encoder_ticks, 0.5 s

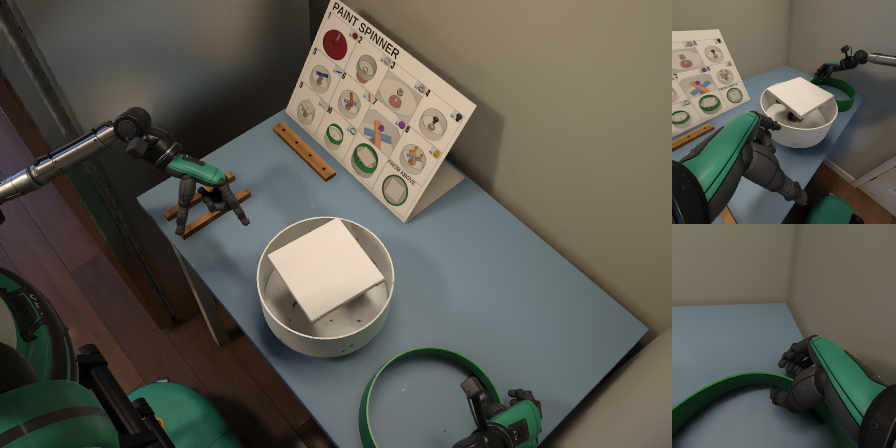R joints 26 41 -14 57 64 -34 16, 600 -449 47, 30 44 -85, 86 -50 5, 35, tips 15 22 125, 21 71 125, 4 72 125, -12 72 122, -28 74 109. L joints 8 32 -11 113 74 -74 7, 394 99 173, -32 -55 -77, -86 51 -1, 72, tips 15 12 123, 15 -106 124, 6 -44 74, -10 -41 66, -20 -34 61. Torso joints 390. Base. Camera 182 -483 1096, 35 40 -85, 76 -65 1
2341,2509,1893,2692,2779,1656,2228,35,15,22,125,21,71,125,4,72,125,-12,72,122,-28,74,109,2137,2415,1928,3335,2887,1207,2126,72,15,12,123,15,-106,124,6,-44,74,-10,-41,66,-20,-34,61,390,0,0,2048

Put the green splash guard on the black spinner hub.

2336,2511,1894,2698,2777,1656,2231,25,15,28,125,21,67,125,4,68,125,-12,67,122,-28,69,109,2136,2415,1928,3335,2887,1208,2126,72,15,12,123,15,-106,124,6,-44,74,-10,-41,65,-19,-34,61,390,0,0,2048
